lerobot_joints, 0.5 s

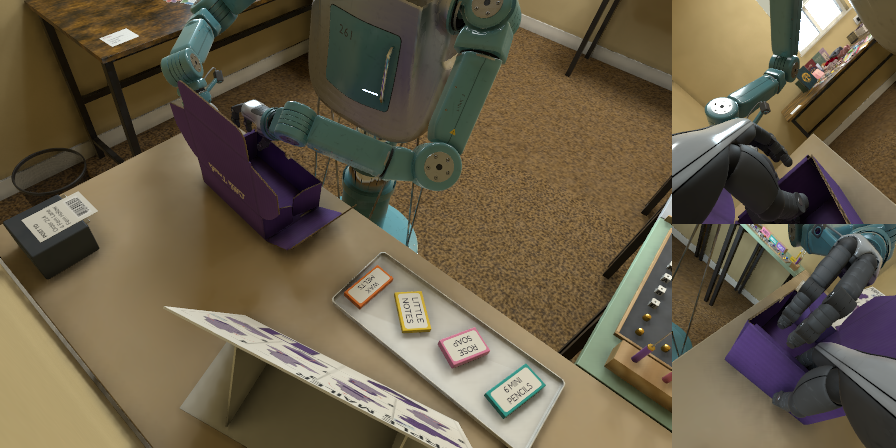R joints 41 40 -48 99 76 -67 -45, 438 -143 28, 0 0 -100, 12 99 0, 10, tips 16 49 123, 21 73 125, 4 75 125. L joints 46 16 -58 98 77 -56 -40, 384 -96 98, -4 -37 -93, 6 93 -37, 47, tips 15 -15 124, 21 -66 123, 4 -89 126. Torso joints 312. Base. Camera 924 574 790, -52 -39 -76, -66 74 8
{"right_j1.pos": 41.2, "right_j2.pos": 39.8, "right_j3.pos": -48.2, "right_j4.pos": 99.1, "right_j5.pos": 75.8, "right_j6.pos": -67.2, "right_j7.pos": -45.1, "right_grip.pos": 11, "right_thumb_x.pos": 15.5, "right_thumb_y.pos": 48.5, "right_thumb_z.pos": 122.7, "right_index_x.pos": 21.2, "right_index_y.pos": 72.9, "right_index_z.pos": 125.0, "right_middle_x.pos": 3.6, "right_middle_y.pos": 74.5, "right_middle_z.pos": 124.5, "left_j1.pos": 45.9, "left_j2.pos": 16.4, "left_j3.pos": -57.9, "left_j4.pos": 98.1, "left_j5.pos": 77.2, "left_j6.pos": -56.0, "left_j7.pos": -39.9, "left_grip.pos": 49, "left_thumb_x.pos": 15.0, "left_thumb_y.pos": -15.3, "left_thumb_z.pos": 124.2, "left_index_x.pos": 20.7, "left_index_y.pos": -65.8, "left_index_z.pos": 123.0, "left_middle_x.pos": 4.3, "left_middle_y.pos": -89.0, "left_middle_z.pos": 125.6, "t1.pos": 311.8, "forward.pos": 0.0, "left.pos": 0.0, "turn_left.pos": 0.0}

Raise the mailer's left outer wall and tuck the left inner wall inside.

{"right_j1.pos": 48.0, "right_j2.pos": 41.2, "right_j3.pos": -45.4, "right_j4.pos": 106.8, "right_j5.pos": 79.2, "right_j6.pos": -75.2, "right_j7.pos": -36.0, "right_grip.pos": 28, "right_thumb_x.pos": 15.4, "right_thumb_y.pos": 29.2, "right_thumb_z.pos": 123.6, "right_index_x.pos": 21.3, "right_index_y.pos": 73.0, "right_index_z.pos": 125.0, "right_middle_x.pos": 3.6, "right_middle_y.pos": 73.2, "right_middle_z.pos": 124.5, "left_j1.pos": 49.2, "left_j2.pos": 25.6, "left_j3.pos": -53.2, "left_j4.pos": 104.6, "left_j5.pos": 81.7, "left_j6.pos": -62.3, "left_j7.pos": -36.8, "left_grip.pos": 52, "left_thumb_x.pos": 15.1, "left_thumb_y.pos": -14.7, "left_thumb_z.pos": 124.2, "left_index_x.pos": 20.7, "left_index_y.pos": -78.8, "left_index_z.pos": 125.0, "left_middle_x.pos": 4.3, "left_middle_y.pos": -80.0, "left_middle_z.pos": 124.7, "t1.pos": 312.4, "forward.pos": -0.1, "left.pos": 0.1, "turn_left.pos": 0.0}
